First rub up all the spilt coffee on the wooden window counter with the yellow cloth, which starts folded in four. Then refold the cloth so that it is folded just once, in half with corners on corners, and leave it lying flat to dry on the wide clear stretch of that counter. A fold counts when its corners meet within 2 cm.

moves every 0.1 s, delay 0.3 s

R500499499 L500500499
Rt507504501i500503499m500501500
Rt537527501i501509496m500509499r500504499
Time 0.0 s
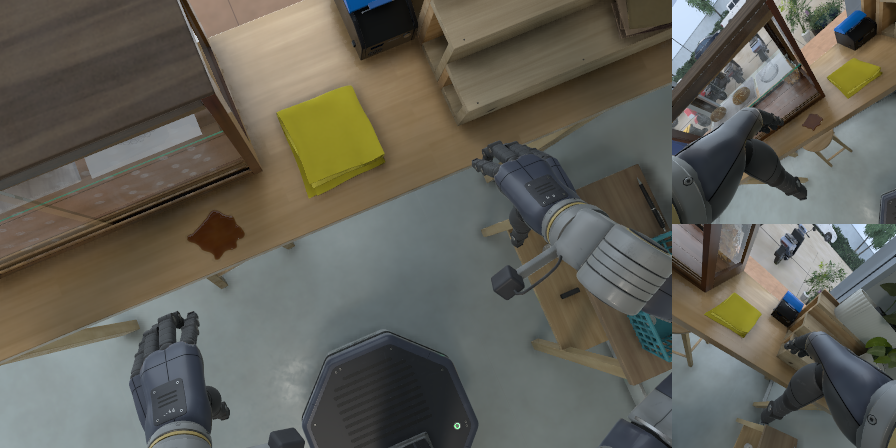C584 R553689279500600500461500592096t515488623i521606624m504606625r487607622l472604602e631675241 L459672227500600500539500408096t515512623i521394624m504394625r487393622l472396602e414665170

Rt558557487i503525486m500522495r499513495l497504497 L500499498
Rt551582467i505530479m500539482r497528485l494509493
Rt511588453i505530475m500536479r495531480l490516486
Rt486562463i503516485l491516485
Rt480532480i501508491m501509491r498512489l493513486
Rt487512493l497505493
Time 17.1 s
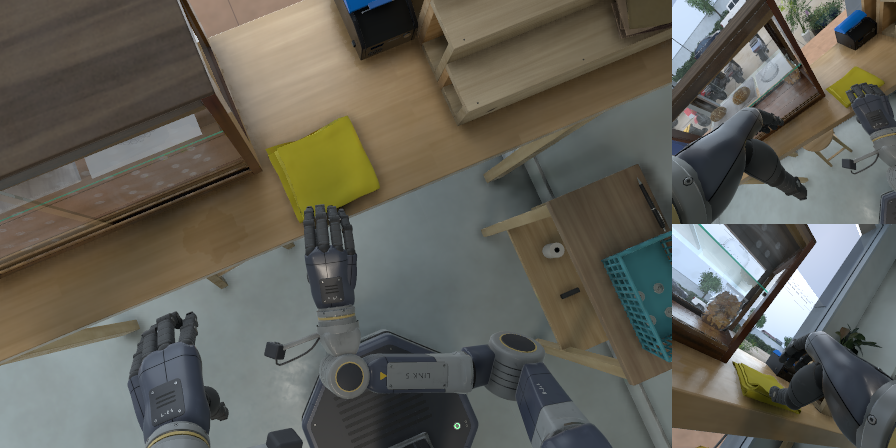C584 R490727275489557581492418557041t515519624i521575626m504575626r488576621l472578609e573743216 L459672226500600500539500408096t515512623i521394624m504394625r487393622l472396602e414665170

R500506504500499500500
R498511509i500499500m500499500
R498512510e501497506
R499509510t500501500r500499500l500499500
R499506511i500499500
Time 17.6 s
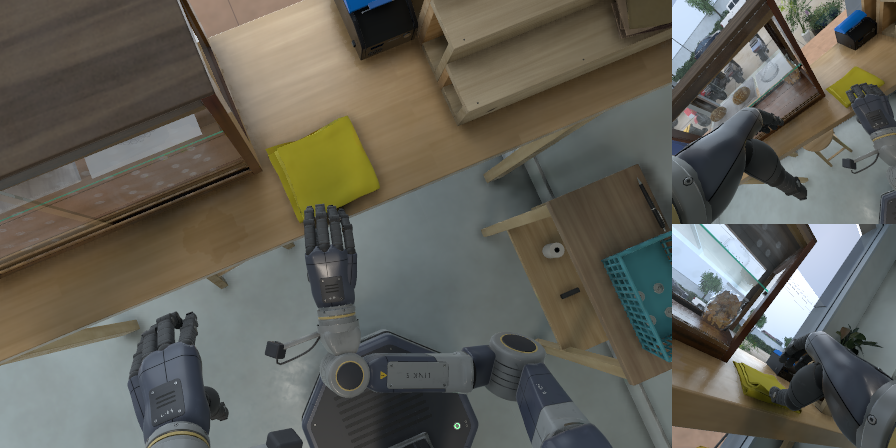C584 R490729276489557581492418557041t515519624i521575626m504575626r488575621l472577609e574743216 L459672226500600500539500408096t515512623i521394624m504394625r487393622l472396602e414665170

R499503511t500503500i500497500m500497500r500497500l500497500
R499502509t500509499i500495499m500497499
R499502507t500503500i500496500m500496500r500497500l500497500
R499503504t500506499i500496499m500497499r500493500l500493500
R500503502t501517496i500490498m500494499r500493500l500493500
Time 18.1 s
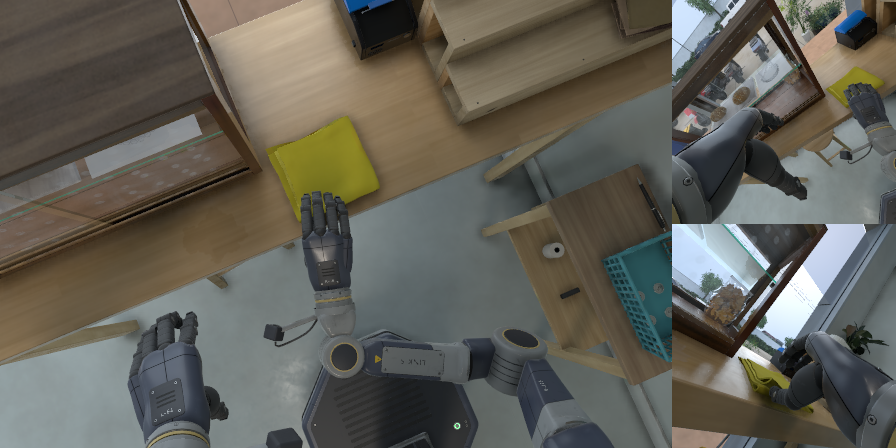C584 R488733282489557581492418557037t515521624i521572626m504573626r488573621l472575609e574742219 L459672227500600500539500408096t515512623i521394624m504394625r487393622l472396602e414665170

R501503499t500503500i500497500m500496500r500496500l501496500
R502503498t500502500i500499500m500499500r500497500l501497500
R502504497t501512497i500493499m500495499r500496500l500496500
R502503497t500500501i500498500m500496500l500495500
R502503497t500499502i500499501r500496500
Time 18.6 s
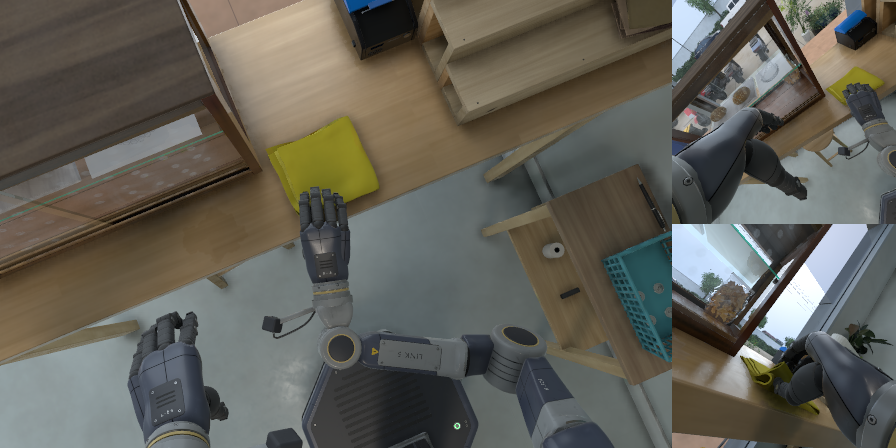C584 R487735284489557581492418557019t515531623i521565625m504566625r488566621l473568609e574742219 L459672226500600500539500408096t515512623i521394624m504394625r487393622l472396602e414665170

R502502498t499496503i500500502m500497501r500495500l500495500
R501502498t500501501i500498501m500496501
R501502498t500504500i500495500m500496500r500495500l500495500
R501502497t500505500i500494500m500495500r500495500l500494500
R502501497t500505500i500494500m500495500r500495500l500494500
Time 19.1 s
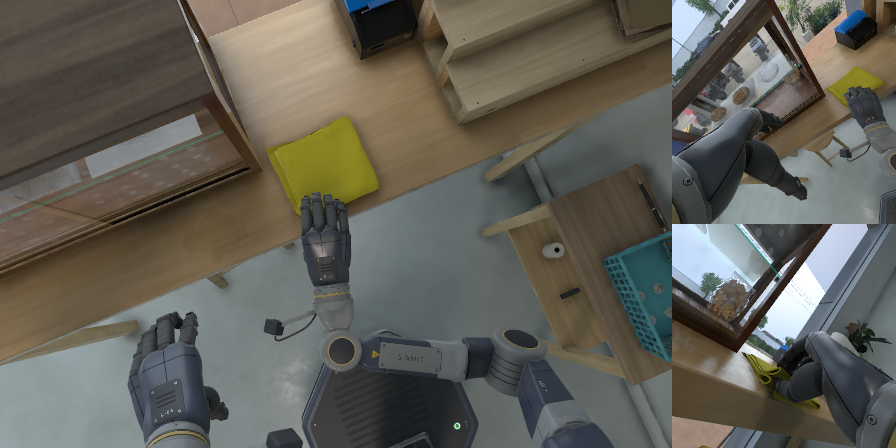C584 R488737283489557581492418557011t515534625i521561626m504561625r488559621l472560609e574742218 L459672226500600500539500408096t515512623i521394624m504394625r487393622l472396602e414665170

R501501498t500504500i500494500m500495500r500495500l500494500
R501499499t500505500i500493499m500495500r500495500l501494500
R502495500498500503500t500507500i500492499m500494500r500495500
R504491501497500506500t500508499i500492498m500494499r500496500
R505486502497500509500t500503499m500493499
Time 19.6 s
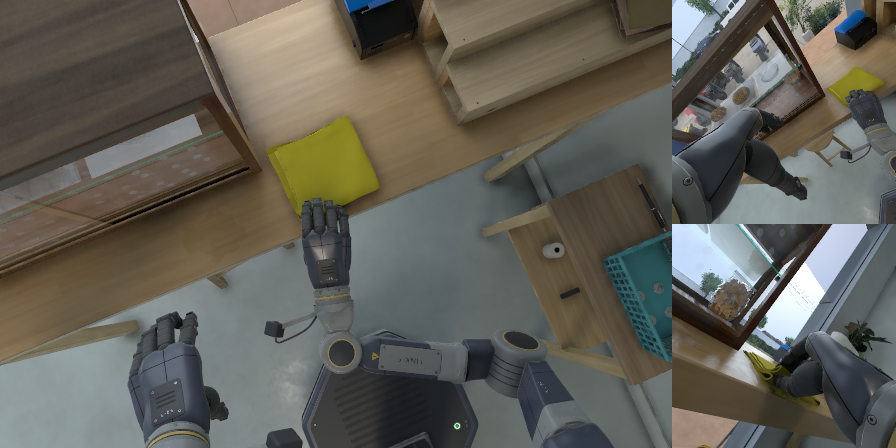C584 R488738282489557581492418557001t515539625i521555626m504555626r488552622l472553610e574743218 L459672226500600500539500408096t515512623i521394624m504394625r487393622l472396602e414665170

R506485502496500511500t502523491i498487495m500493496
R506487502495500511500t505540481i497479490m501489493
R505490502496500509500t507550471i496473486m501487491
R503494501
hold
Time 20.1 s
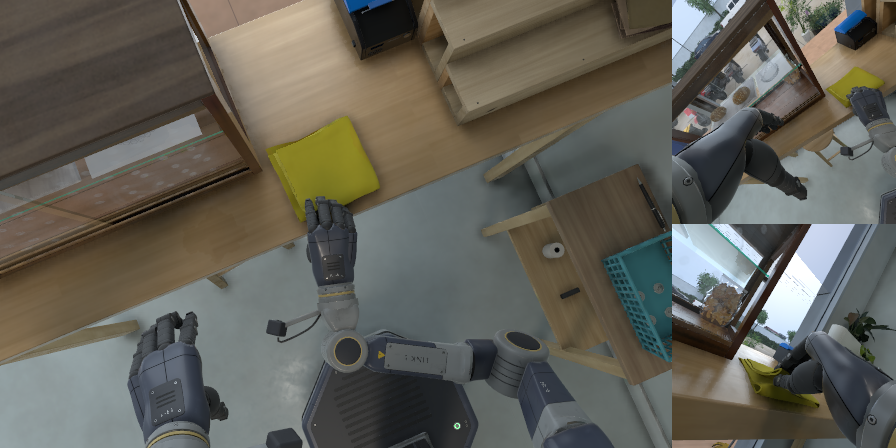C584 R489732283480560577504421562000t514538626i521551626m504551626r487547622l473549609e575743217 L459672226500600500539500408096t515512623i521394624m504394625r487393622l472396602e414665170

Rm499486492
hold
R501499499500500501500i496473486
R502499500499500503500
R504499500498500505500
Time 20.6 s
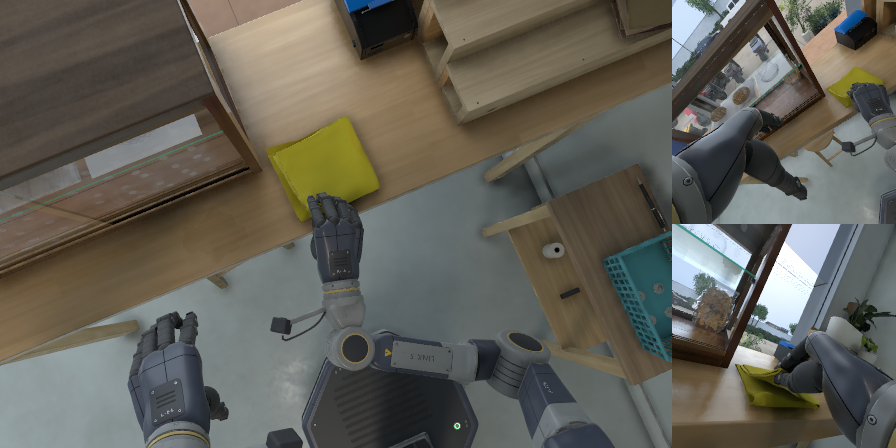C584 R490731283476561576508423564000t515540626i522552626m505551626r487547622l473549609e575743217 L459672227500600500539500408096t515512623i521394624m504394625r487393622l472396602e414665170

R506497502496500510500
R508496503494500514500
R509496503493500516500
R510496503493500517500
R510496503493500517500
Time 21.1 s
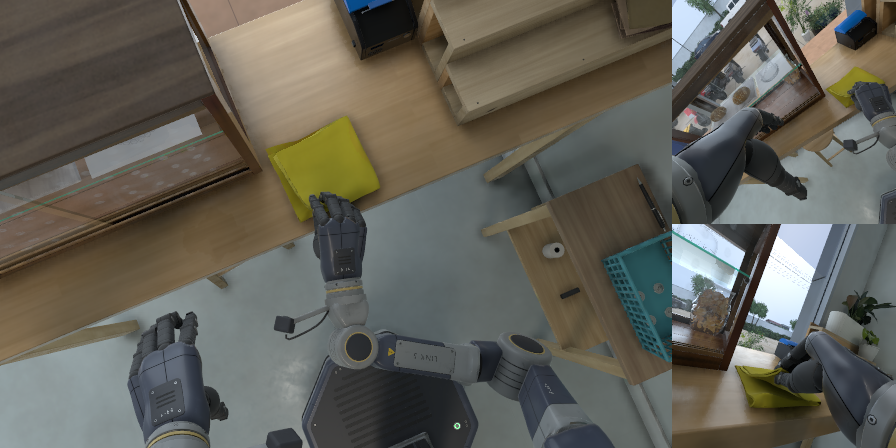C584 R491730284469561573517428567000t514540626i522552626m504551626r488547622l473549609e577744215 L459672226500600500539500408096t515512623i521394624m504394625r487393622l472396602e414665170

R509496503493501517500
R509497503494501516500e505501496
R509497503494500516500
R509497503493500517500
R509497503493500517500
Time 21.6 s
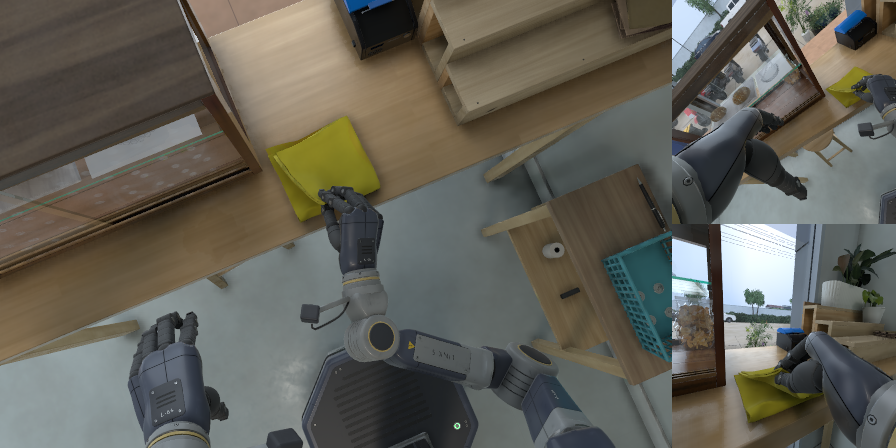C584 R495728286451558565537447576000t514540626i522552626m504552626r488547622l473549609e579746211 L459672226500600500539500408096t515512623i521394624m504394625r487393622l472396602e414665170

R510498504493500516500
R511499503493500516500
R512500504494500517500
R511501503494500517500
R511501503493500516500
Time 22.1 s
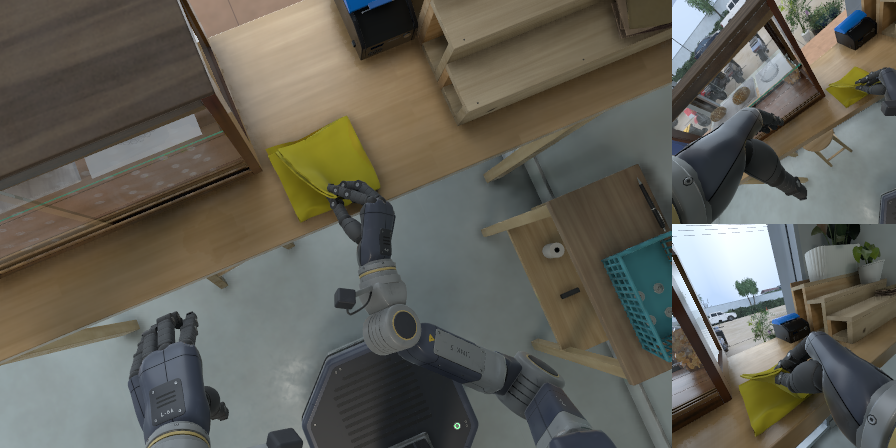C584 R499727288434548558550471581000t514540625i522552626m504552626r488547622l473549609e582747205 L459672226500600500539500408096t515512623i521394624m504394625r487393622l472396602e414665170

R511501503493500516500
R511501504493500517500
R511501504493500517500
R511501503493500516500
R511501503494500516500
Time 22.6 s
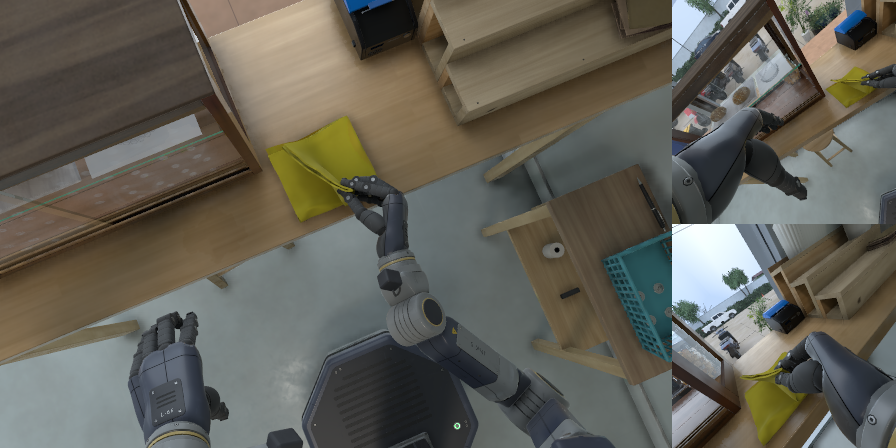C584 R504727290421532553555499583000t513541625i522552626m504552626r488547622l473549609e584749198 L459672226500600500539500408096t515512623i521394624m504394625r487393622l472396602e414665170

R512501504494500516500
R516501505494500514500
R522501507495500512500
R528501510496500510500
R530502511498500506500
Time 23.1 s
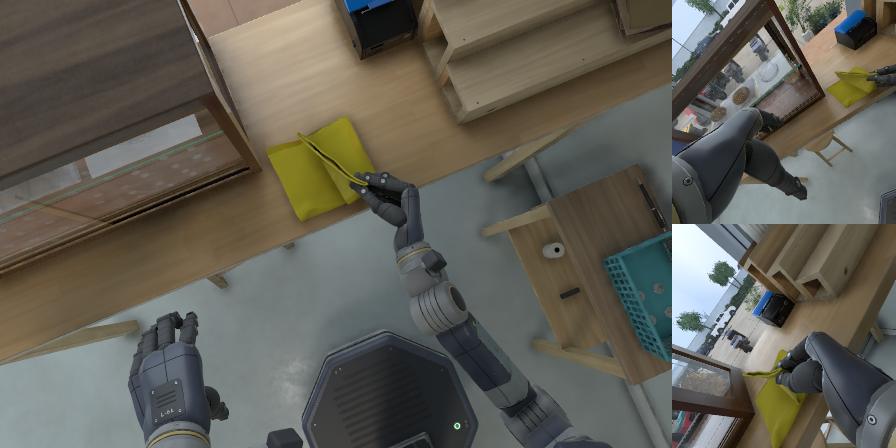C584 R510727293414511549551528582000t513541625i522552626m504552626r488547622l473549609e584750191 L459672226500600500539500408096t515512623i521394624m504394625r487393622l472396602e414665170

R530501512
R528501511502500494500
R526501511505500487500
R525501510506500484500
R523502509507500483500
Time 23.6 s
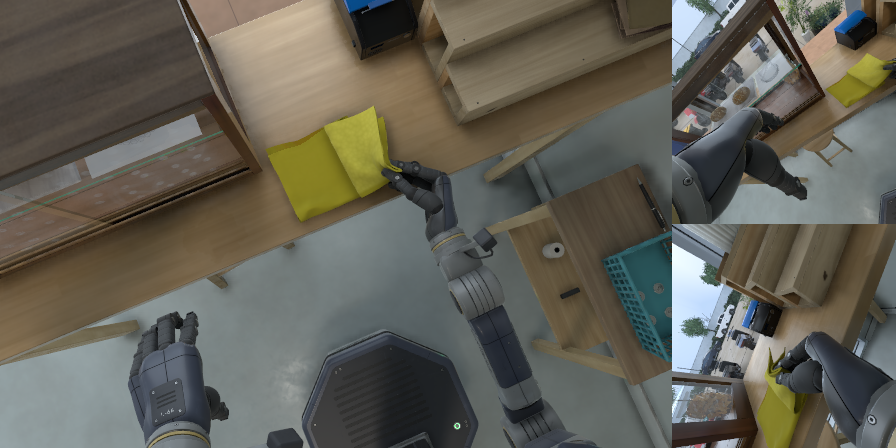C584 R524727299413505549548535580000t513541625i522552626m504552626r488547622l473549609e584750187 L459672226500600500539500408096t515512623i521394624m504394625r487393622l472396602e414665170

R520503508507501483500
R518503508507501484500
R517503507507500484500
R516503506507500484500
R512503504505500488500
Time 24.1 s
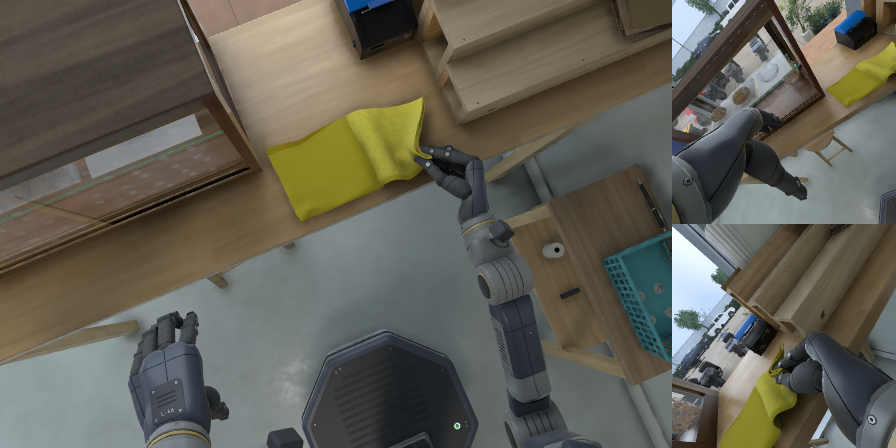C584 R536730304418525552555509583000t513541625i522552626m504552626r488547622l473549609e585750189 L459672227500600500539500408096t515512623i521394624m504394625r487393622l472396602e414665170

R507502502503500493500
hold
hold
R501499499
hold
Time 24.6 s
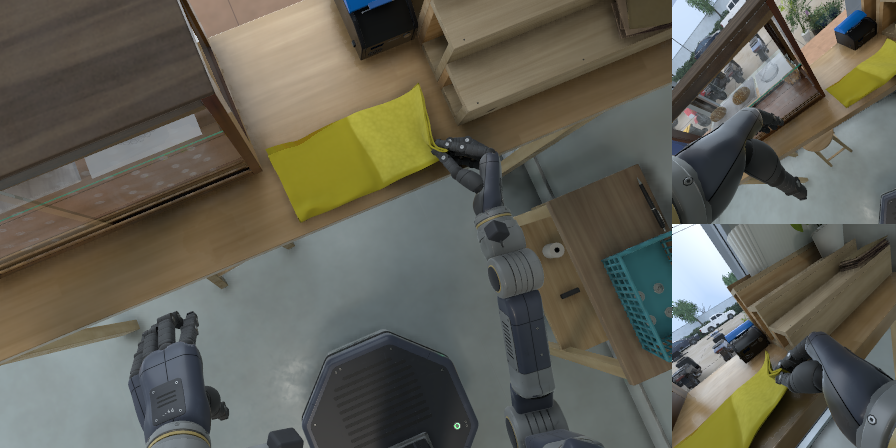C584 R543732308425538554555489583000t513541625i522552626m504552626r488547622l473549609e585750189 L459672227500600500539500408096t515512623i521394624m504394625r487393622l472396602e414665170

hold
hold
R500499499t508542476i497476488m501487493r500501500l499501500
R499499498t505527488i498486494m500492496r500503500l499503500
R498500498t502500497i499504498m498506498r500511500l499511500
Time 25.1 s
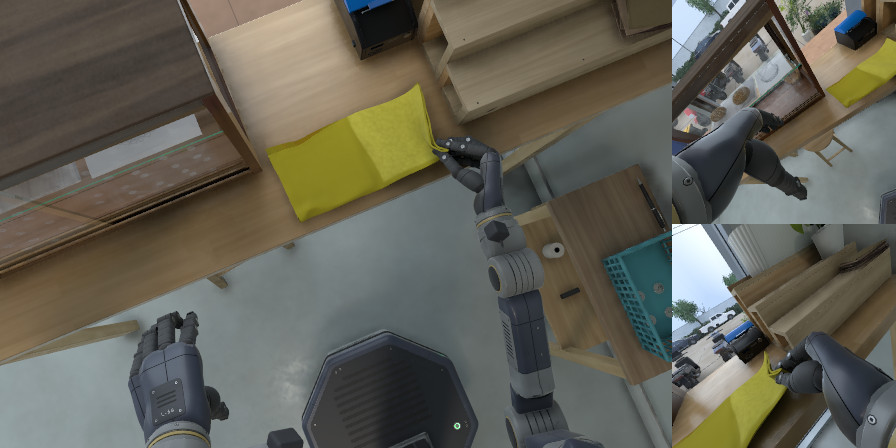C584 R543732308425537554555489583000t513541625i522552626m504552626r488547622l473549609e585750189 L459672227500600500539500408096t515512623i521394624m504394625r487393622l472396602e414665170

R498500498t501498499i499502499m497501499r500506500l501505500
R499499498t502489499i499514500m499510499r500511500l500511500
R500498497t503493500i500506500m499504500r500504500l501504500
R502496495t502487500i500512499m500511500r500509500l500509500
R504493493t500496500i500502499m500503500r500505500l500505500
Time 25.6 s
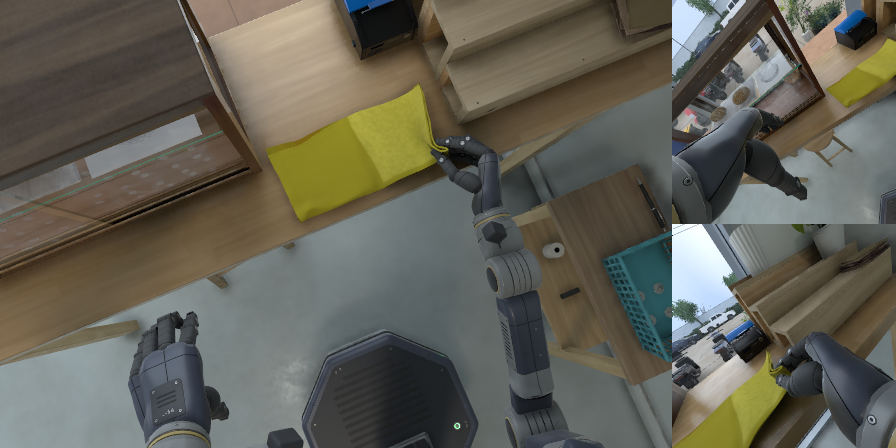C584 R542732307425537554555489583004t514538624i521557626m504557625r487556622l472557610e585750189 L459672227500600500539500408096t515512623i521394624m504394625r487393622l472396602e414665170

R507489489500500499500t500490500i500509500m501510500r500510500l501509500
R509486483501500498500t499497500i500503501m500504500r500506500l500507500
R510481473503500494500t500490500i500510500m500510500r500511500l500511500
R509478465505500489500t500497500i500503500m500503500r500504500l500505500
R510476460506500486500t500489500i500510500m500510500r500511500l500510500
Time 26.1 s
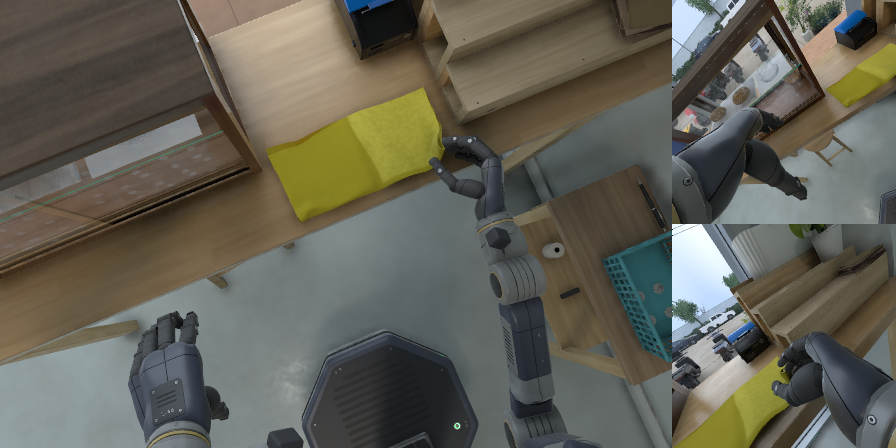C584 R544727302426538555555488583029t515525624i521569625m504569625r487568622l473570610e584750185 L459672227500600500539500408096t515512623i521394624m504394625r487393622l472396602e414665170

R510477459506499485500t500497500i500502500m500503500r500503500l500503500e483496470
R508482467504499488500t500491500i500508500m500509500r500509500l500509499e485495476
R505488479503500492500
R502494490i500505500
Rl500502500
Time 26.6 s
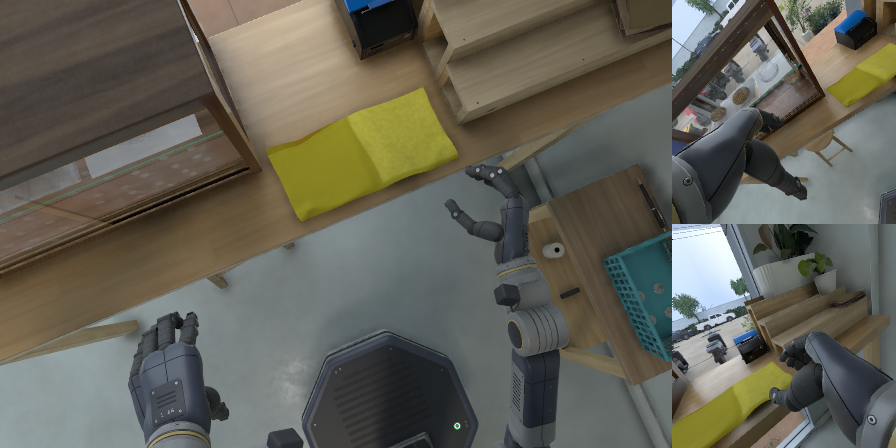C584 R549717284435548559550469581046t515516624i521577625m504578625r487578622l473579610e576748169 L459672226500600500539500408096t515512623i521394624m504394625r487393622l472396602e414665170

R501500499
hold
hold
hold
hold
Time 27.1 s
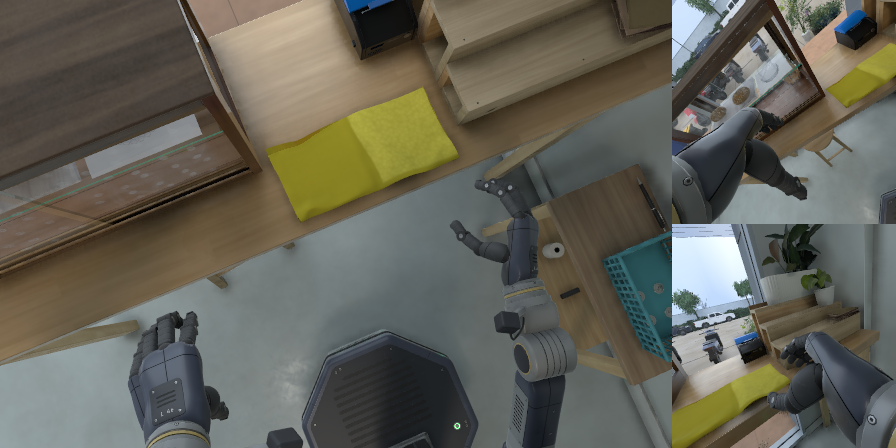C584 R550715280437550559548465580057t515511624i521582625m504583625r487583622l472586609e575748167 L459672227500600500539500408096t515512623i521394624m504394625r487393622l472396602e414665170

hold
hold
hold
hold
hold
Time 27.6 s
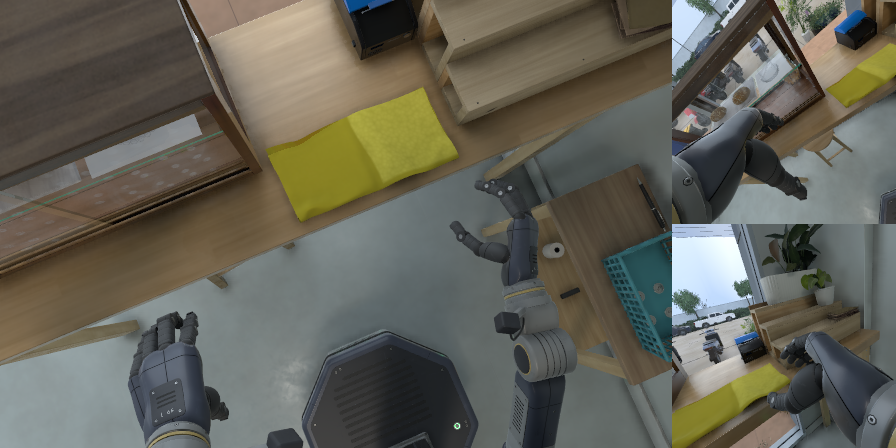C584 R550715280437550559548465580057t515511624i521582625m504583625r487583622l472586609e575748167 L459672227500600500539500408096t515512623i521394624m504394625r487393622l472396602e414665170

hold
hold
hold
hold
hold
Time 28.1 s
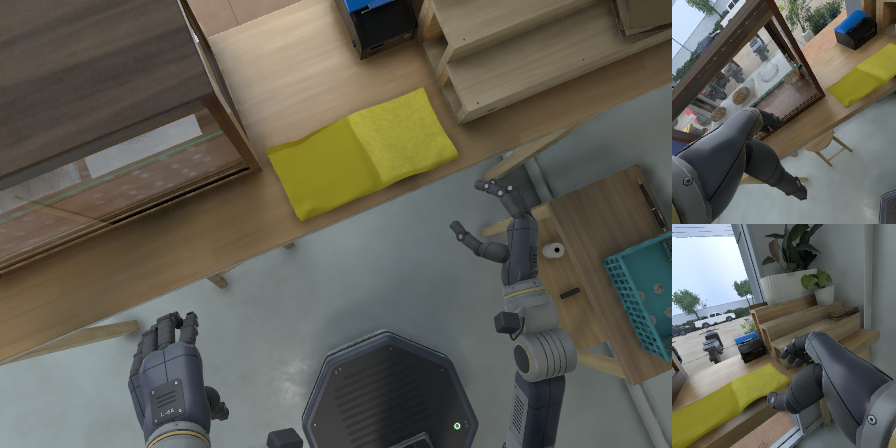C584 R550715280437550559548465580057t515511624i521582625m504583625r487583622l472586609e575748167 L459672227500600500539500408096t515512623i521394624m504394625r487393622l472396602e414665170

hold
hold
hold
hold
hold
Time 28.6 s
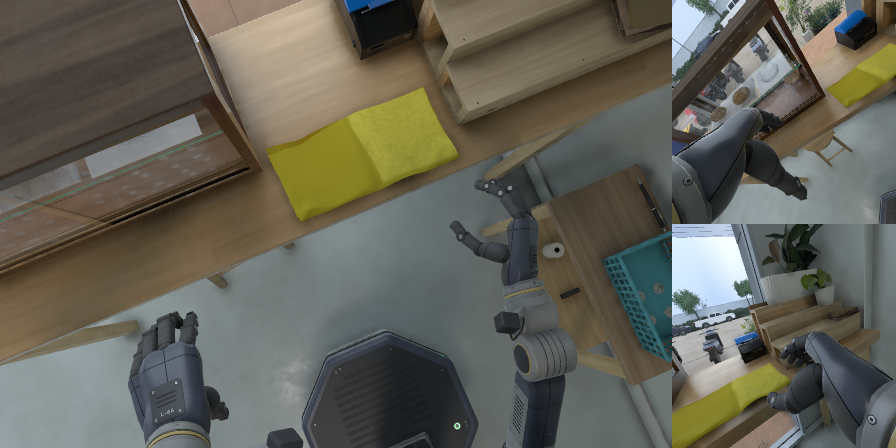C584 R550715280437550559548465580057t515511624i521582625m504583625r487583622l472586609e575748167 L459672227500600500539500408096t515512623i521394624m504394625r487393622l472396602e414665170

done
